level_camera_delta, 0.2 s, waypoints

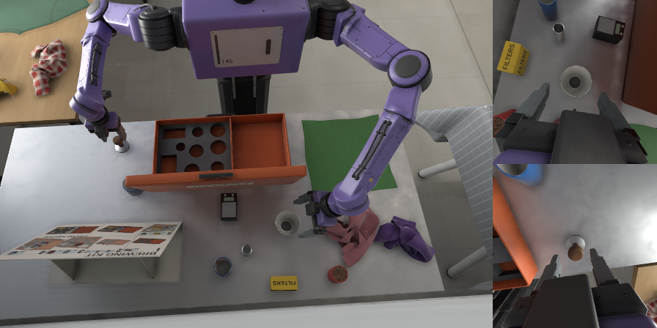R -473 1021 554, 0 100 0, -100 0 -7, 57. L 158 989 252, -48 88 -4, -8 0 100, 94. Base. Camera 1111, -1 92 40, 100 1 0

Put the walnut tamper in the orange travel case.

R500520503499500500500 L481533501500500500500 B500500500
